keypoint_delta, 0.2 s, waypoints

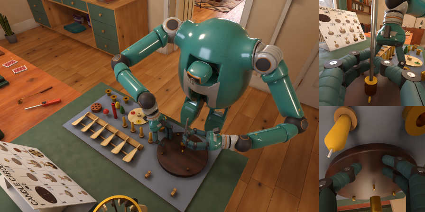R 31 802 601, 34 93 -14, 57 -9 81, 34, tips 0 -26 145, 12 25 147, -12 25 147. L 115 716 546, -99 1 12, 12 -1 99, 2, tips 0 10 145, 12 -9 146, -12 -9 146. Base. Camera 850, 0 69 72, 100 0 0

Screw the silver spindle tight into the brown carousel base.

R499503500498501498503499505t500497501i500500500m500500500 L500504502500496494501496503t500481490i500514493m500517492 B500500500
